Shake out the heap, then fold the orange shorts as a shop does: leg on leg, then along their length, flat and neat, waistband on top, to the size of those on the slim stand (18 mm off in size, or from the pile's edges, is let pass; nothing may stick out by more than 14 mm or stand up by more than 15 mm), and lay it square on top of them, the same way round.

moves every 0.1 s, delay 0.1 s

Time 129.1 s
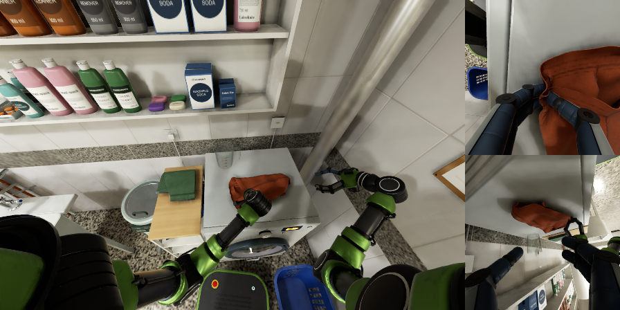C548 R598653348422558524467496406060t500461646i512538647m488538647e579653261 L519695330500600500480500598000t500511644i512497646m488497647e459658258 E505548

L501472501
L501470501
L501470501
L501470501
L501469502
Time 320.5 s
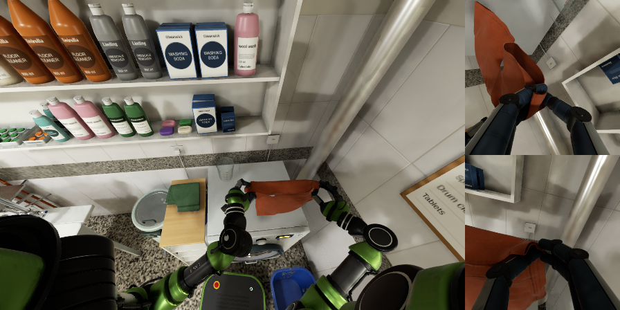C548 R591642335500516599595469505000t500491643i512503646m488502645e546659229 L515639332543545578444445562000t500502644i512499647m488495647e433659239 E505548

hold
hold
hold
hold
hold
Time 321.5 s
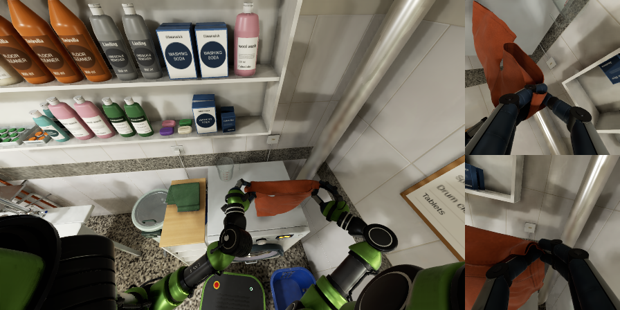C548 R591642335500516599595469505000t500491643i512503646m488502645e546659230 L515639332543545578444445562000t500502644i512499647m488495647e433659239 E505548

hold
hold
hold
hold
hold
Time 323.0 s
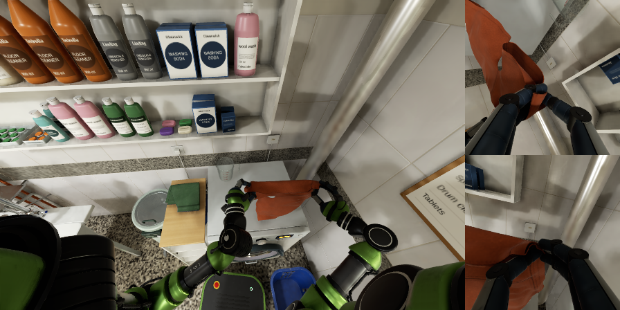C548 R591642335500516599595469505000t500491643i512503646m488502645e546659230 L515639332543545578444445562000t500502644i512499647m488495647e433659239 E505548

hold
hold
hold
hold
hold
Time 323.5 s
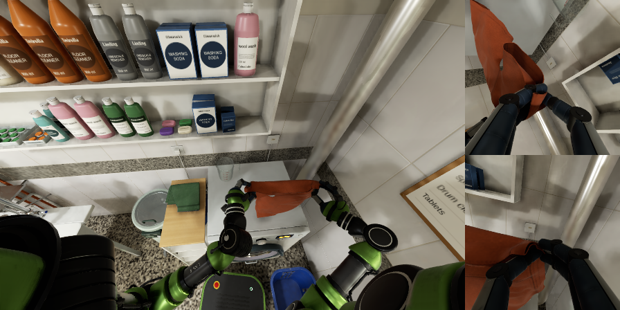C548 R591642335500516599595469505000t500491643i512503646m488502645e546659229 L515639332543545578444445562000t500502644i512499647m488495647e433659239 E505548

hold
hold
hold
hold
hold
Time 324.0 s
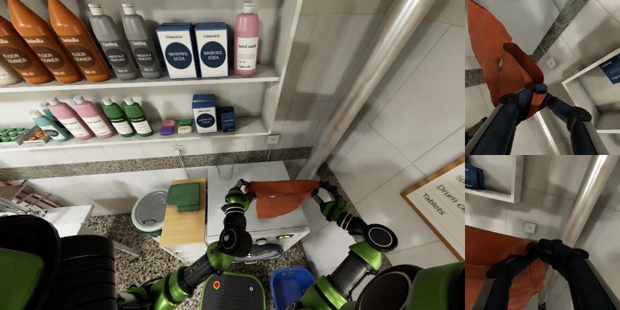C548 R591642335500516599595469505000t500491643i512503646m488502645e546659230 L515639332543545578444445562000t500502644i512499647m488495647e433659239 E505548

R503507490499503505500 L504499488497502504500
R507516482497505510500 L508499478494504508500
R510524474497507514500 L512498469491506511500
R510528470496508516500 L513499464489507512500
R510531467497508516500 L514499462488508513500
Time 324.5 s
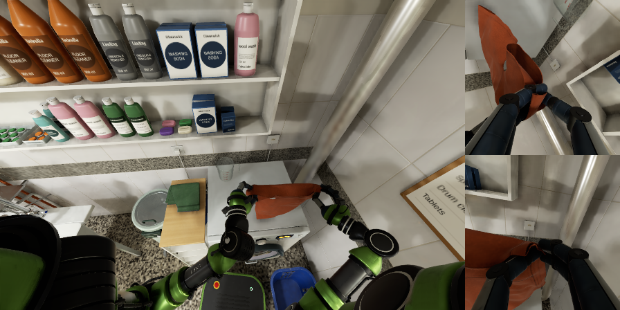C548 R594647330503518598598478501000t500491643i512503646m488502645e541658227 L518639326542553574451445568000t500502644i512499647m488495647e434659241 E505548

R509533466496509516500 L515500460487509514500
R507534465496509516500 L515501458486510515500
R505534466496509516500 L514501459487510515500
R503525474 L510501469490508511500
R502515485499504507500
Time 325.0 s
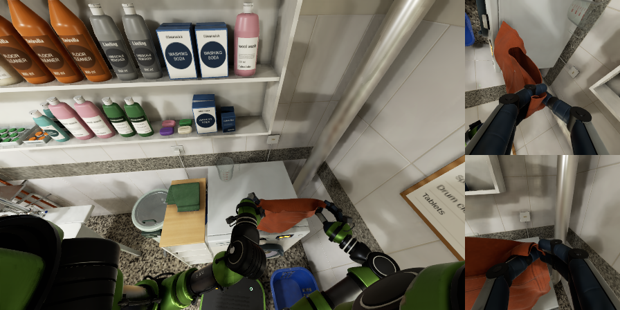C548 R597659319509524597600497491000t500491643i512503646m488502645e532656226 L523640312538570560467450580000t500502644i512498647m488495647e440660244 E505548

hold
L500500497
R499500499
hold
L499499499
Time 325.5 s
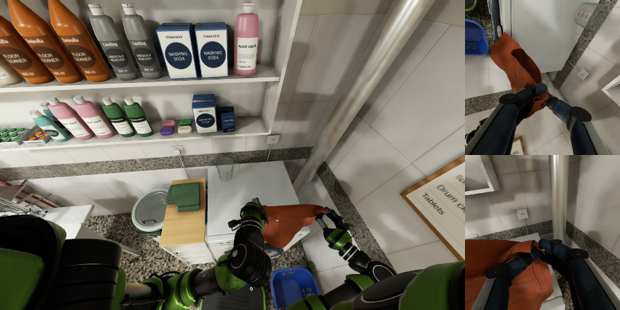C548 R597663315511526596599503488000t500491643i512502646m488502645e529655227 L525640308537575554474452584000t500502644i512499647m488495647e443660245 E505548

hold
hold
hold
hold
hold
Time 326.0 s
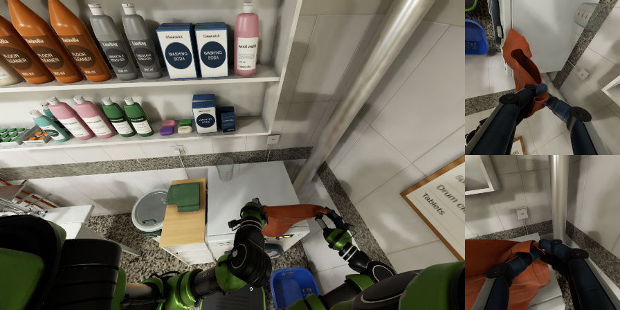C548 R597663315511526596599503488000t500491643i512502646m488502645e529655227 L525640308537575554474452584000t500502644i512499647m488494647e443660245 E505548

hold
hold
hold
hold
hold
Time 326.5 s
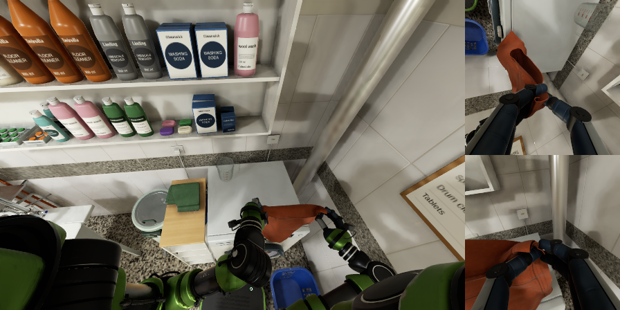C548 R597663315511526596599503488000t500491643i512502646m488502645e529655227 L525640308537575554474452584000t500502644i512499647m488494647e443660245 E505548

hold
hold
hold
hold
hold
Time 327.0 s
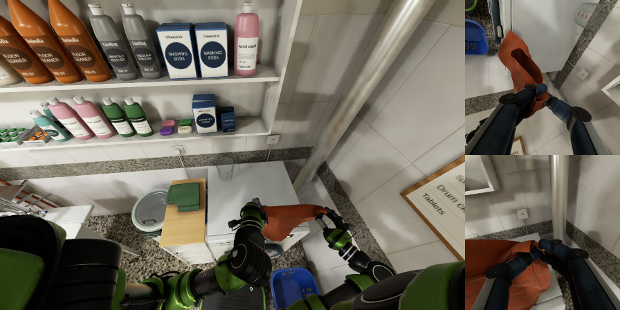C548 R597663315511526596599503488000t500491643i512502646m488502645e529655227 L525640308537575554474452584000t500502644i512499647m488494647e443660245 E505548

hold
hold
hold
hold
hold
